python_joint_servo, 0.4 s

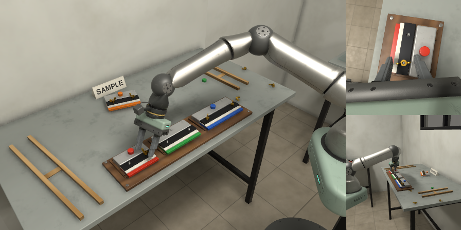R joints 36 71 69 81 -52 48 -33, 696 106 60, 21 43 -88, 90 -43 0, 44. Torso joints 536. Camera 481 813 768, 13 -78 -61, -99 -17 0
arm.servo_j([0.620, 1.246, 1.207, 1.421, -0.903, 0.840, -0.578])
arm.gripper.move(0.044)
torso.move(0.536)

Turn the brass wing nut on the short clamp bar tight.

arm.servo_j([0.282, 1.194, 1.033, 1.093, -0.952, 1.276, -0.502])
